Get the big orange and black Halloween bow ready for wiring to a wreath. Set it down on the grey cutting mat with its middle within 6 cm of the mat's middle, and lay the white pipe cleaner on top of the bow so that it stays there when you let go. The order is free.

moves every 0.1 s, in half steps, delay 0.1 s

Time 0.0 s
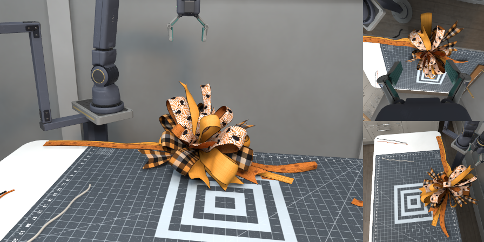C520 R502530528500600500600500506096e434486557

hold
R501506494500508498500
R502516484500522496495
R502526474499536494500
R503534464501548492491
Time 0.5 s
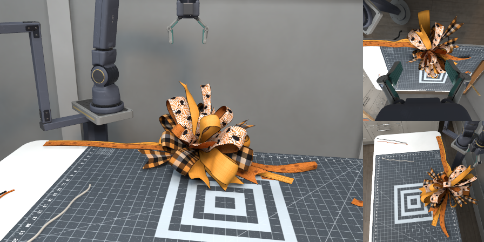C520 R503534525503600499600497491094e434486557

R504540457501558488500
R504542455503562488495
R504542455503562488500
R506542457505560487495
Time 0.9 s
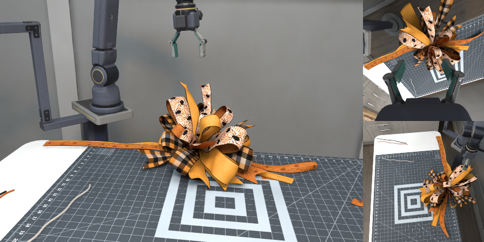C520 R504543515511599498585490448083e434486556

R504542459507560487500
R504540461507562487495
R507538463507562487500
R507538467509560487496
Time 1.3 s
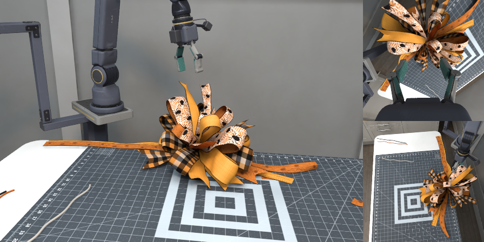C520 R505552507519598497550487414075e435486554

R505538471511558487500
R506538473511554489500
R509548471511548489500
R515562466509540491500
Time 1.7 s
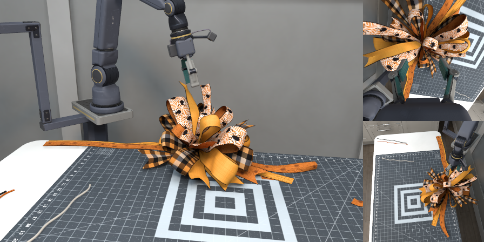C520 R507562500526596496510493401072e438487551

R515566472509532491500
R515556485507528493500
R511536493504520496500
hold
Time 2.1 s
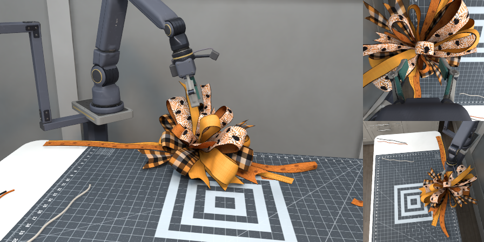C520 R510574496530595495489498401072e444489547

R500502500
hold
hold
R504512500500500500500
R508532497500502500500
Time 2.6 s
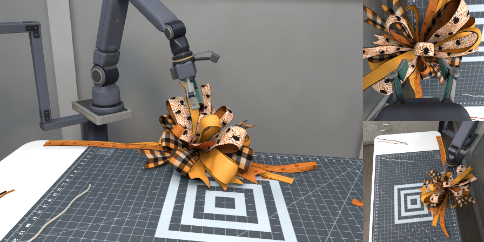C520 R510574496530595495488498401072e445489546

R510546497
R512552497
R516552497
R516552497
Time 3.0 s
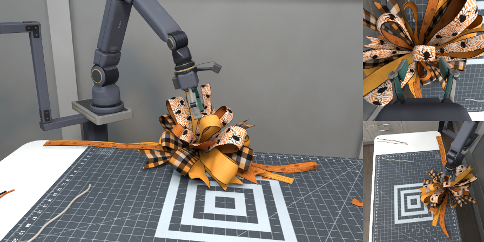C520 R512584495530595494487498401072e451492542

R514548497
R512540497
R508526499
R504510500
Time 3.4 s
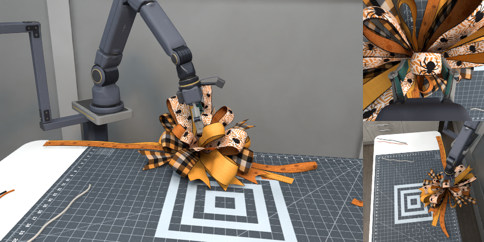C520 R516594495530595494487498401072e456495539

hold
R500500500500500500460
R500500500500500500460
R500500500500500500460
hold
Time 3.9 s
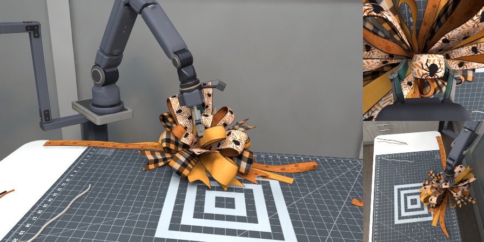C520 R516595495530595494487498401072e456495539

hold
R500500500502500500460
R500500500502500500460
R500500500500500500460
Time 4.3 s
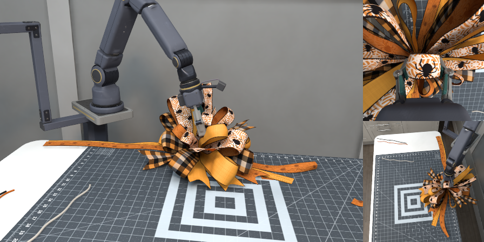C520 R516595495530595495487499401050e456495538

R500500500500500500490
R500500500500500500490
R500500500500500500490
R500500500500500500490
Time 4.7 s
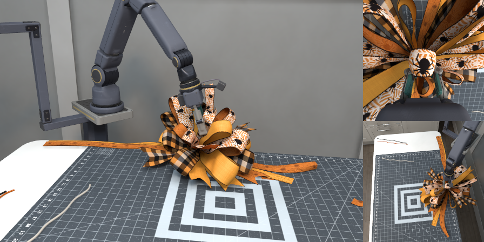C520 R516595495530595495487499401027e456495538

R500500500500500500490
R500500500500500500490
R500500500500500500490
R500500500500500500493
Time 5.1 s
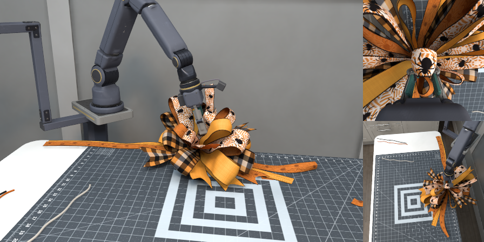C520 R516595495530595495487499401014e456495538

R500500500500500500493
R500500500500500500494
hold
hold
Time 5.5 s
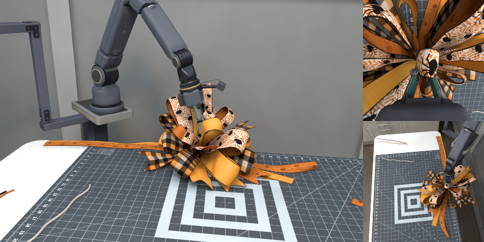C520 R516595495530595495487499401004e456495538

hold
hold
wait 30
R501474492500504500500
R502448482500506500500
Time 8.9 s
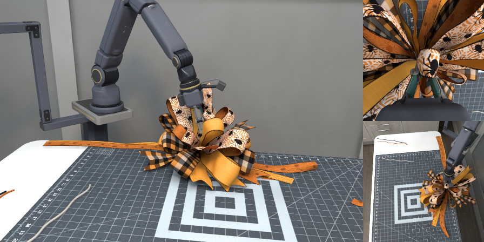C520 R516594495530595495487499401004e455494539

R507436467498506500500
R508436453498510500500e502500504
R512452433500520500500
R514472414498530498500
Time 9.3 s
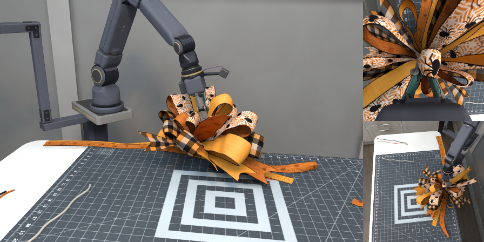C520 R517580486530595492480498402004e456494539

R515490402498532498500
R517502398498532496500
R516508394496532496500
R516510394496532496500
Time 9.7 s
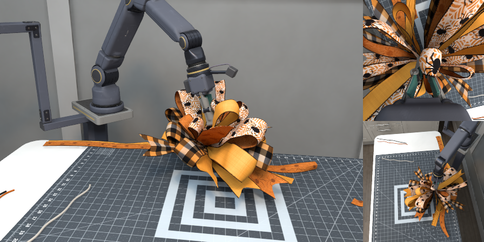C520 R521579464528595484457497410004e464503529

R517514398495532494500
R515520402495530494500
R512526418497524494500
R510532435497518494500
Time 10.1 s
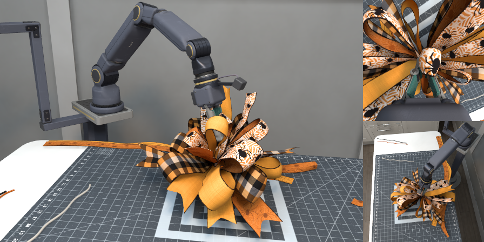C520 R524582443526593476437497422004e471516517

R509536449498512496495
R508540457498508498500
R507540463498506498500
R505536471498504498500
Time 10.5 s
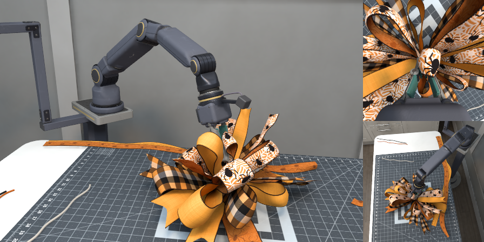C520 R526590433526593473431498427004e473524511

R502522484
hold
hold
hold
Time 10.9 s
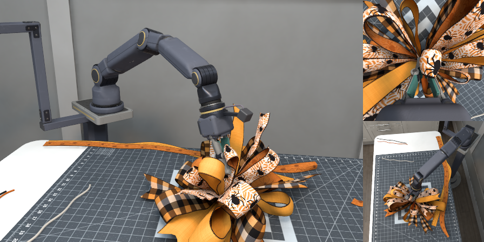C520 R526594429526592472430498429002e474529508

hold
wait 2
R500500500500502500538
hold
hold
